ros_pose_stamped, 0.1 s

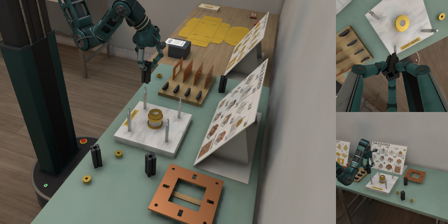R 471 -48 235, 0 4 -100, -88 -48 -2, 24, tips 0 -21 152, 15 9 150, -20 12 151. Base. Camera 837 -935 768, -23 75 -62, 94 33 5
pose: {position: {x: 0.4706, y: -0.0481, z: 0.2348}, orientation: {x: -0.859, y: 0.511, z: 0.010, w: 0.015}}
gripper: {position: 0.0244}
thumb: {thumb_x: 0.0000, thumb_y: -0.0212, thumb_z: 0.1518}
index: {index_x: 0.0149, index_y: 0.0086, index_z: 0.1495}
middle: {middle_x: -0.0200, middle_y: 0.0115, middle_z: 0.1511}
base: {forward: 0.0000, left: 0.0000, turn_left: 0.000}

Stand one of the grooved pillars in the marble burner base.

pose: {position: {x: 0.4693, y: -0.0562, z: 0.2227}, orientation: {x: -0.858, y: 0.513, z: 0.010, w: 0.013}}
gripper: {position: 0.0097}
thumb: {thumb_x: -0.0010, thumb_y: -0.0022, thumb_z: 0.1428}
index: {index_x: 0.0029, index_y: 0.0016, index_z: 0.1435}
middle: {middle_x: 0.0009, middle_y: -0.0054, middle_z: 0.1372}
base: {forward: 0.0001, left: 0.0000, turn_left: 0.000}
